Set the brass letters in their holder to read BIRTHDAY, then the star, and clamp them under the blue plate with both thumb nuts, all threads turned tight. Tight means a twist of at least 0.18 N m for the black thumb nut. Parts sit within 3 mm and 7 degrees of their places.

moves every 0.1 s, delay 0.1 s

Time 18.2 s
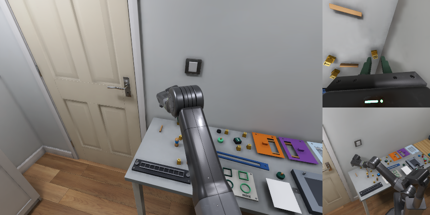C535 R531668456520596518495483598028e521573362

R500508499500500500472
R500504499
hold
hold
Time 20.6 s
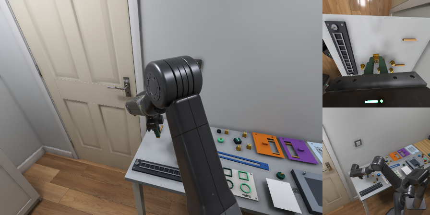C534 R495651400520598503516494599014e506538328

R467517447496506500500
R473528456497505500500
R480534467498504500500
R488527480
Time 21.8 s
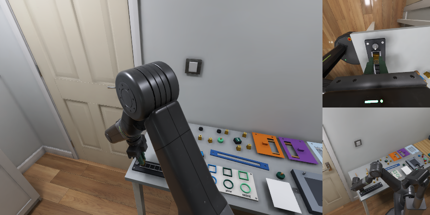C534 R478667373520598494526500597014e494540321

R500507500
R501507500
R501505500500500500514
hold
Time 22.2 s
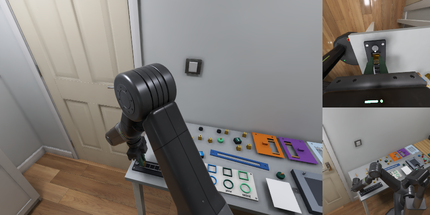C534 R478670373520598495526500597014e493541322

hold
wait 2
R501500500
R501499500
R502495499
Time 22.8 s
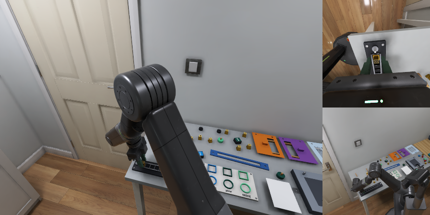C534 R478670373520598495526500597028e492542323

R506488498
R517475495
R529464492
R544467487500500501500
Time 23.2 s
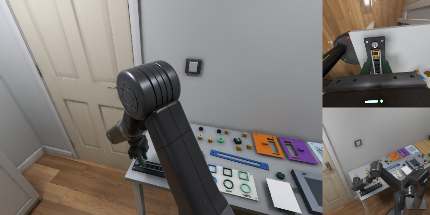C534 R482665372520598495526500597028e496538320

R556477484500500502500
R563488482
R565496481501500501500
R565500481501500501500
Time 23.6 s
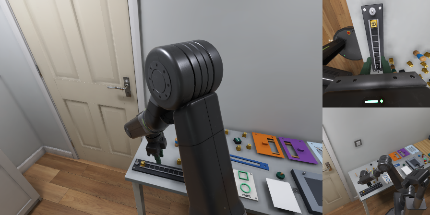C534 R503655366518598495526500597028e512527312

R565500481500500502500
R565500482
R565500482500500501500
R565499481501499501500
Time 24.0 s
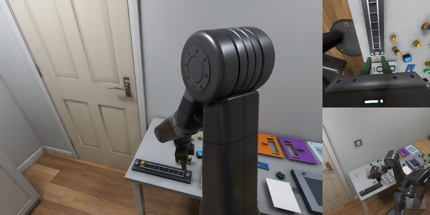C534 R527655359515599496526500597028e526521307

R566499481501499501500
R565500481500500501500
R565500482500500501500
R565500482501500501500
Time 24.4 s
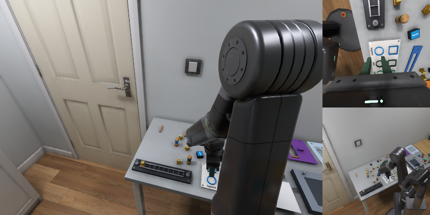C534 R558655350512599497525500597028e538519304

R566500481
R566500482500500501500
R566500482
R566500482500500501500
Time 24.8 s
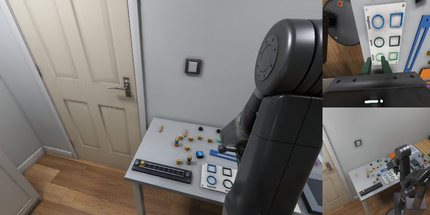C534 R586655342510600498525500597028e551519303

R565500482
R566500482500499501500
R566500482500499501500
R566500482501500501500
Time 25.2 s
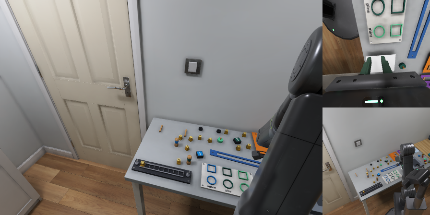C534 R610655335508600498525500597028e566521303

R565500482501500501500
R566500482500500501500
R566500482500500501500
R565500482500500501500
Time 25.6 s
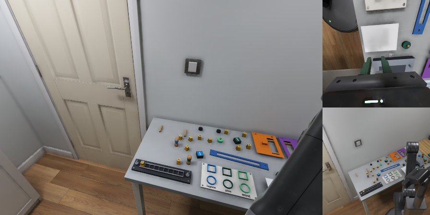C534 R637655327505600500524499597028e582527302

R565499482500500501500
R564499482500500501500
R564500482
R562503482501500501500
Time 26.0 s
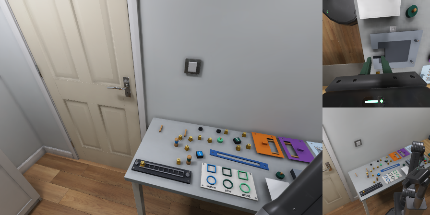C534 R669655319502600500524500597028e599536300

R558507483
R547517487500499501500
R533526491
R518524495
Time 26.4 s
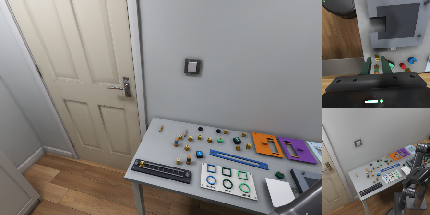C534 R693659312500600500524500597028e616550298

R506515498
R500506500
hold
hold
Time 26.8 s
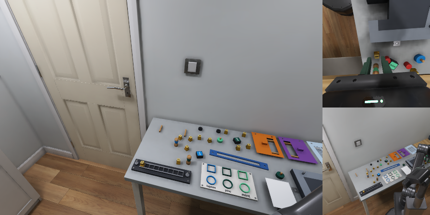C534 R698666310500600500523500597028e621556298

hold
hold
hold
R498499501
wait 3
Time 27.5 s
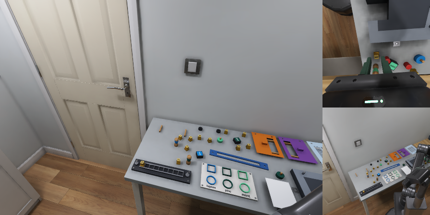C534 R698666310500600500524500597028e621556299

R499503500
R499507500
R499512500
R499515500
R499514500
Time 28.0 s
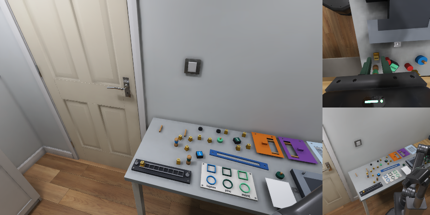C534 R698669310500600500524500597028e623558299

R499509500500501500472
R499504500
hold
R499499500
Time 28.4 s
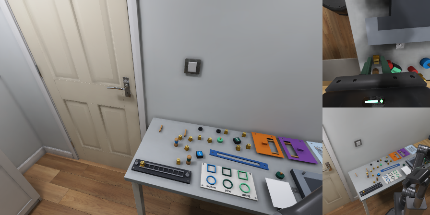C534 R698674310500600500524500597015e624561300

hold
R499495500
R499488500
R498473500
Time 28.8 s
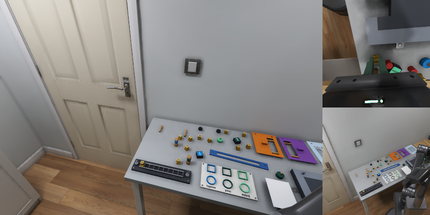C534 R698673310500600500524500597014e624560300

R496461501
R488455503
R477458506
R461469511
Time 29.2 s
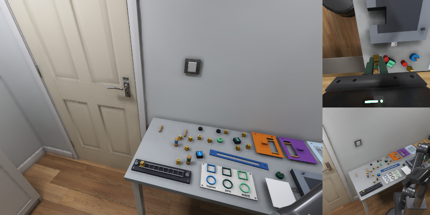C534 R695658311500600500524500597014e618552298

R448483515
R440493517
R436498517
R435499517
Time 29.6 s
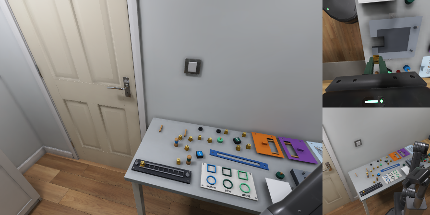C534 R673651318500600500524500597014e603538299

R435499518
R435499518
R436499517
R436499517
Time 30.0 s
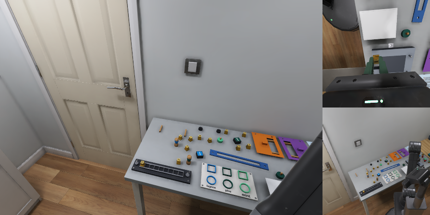C534 R646651325500600500524500597014e586528300

R436499518
R435500518
R436500517
R436499517501501500500
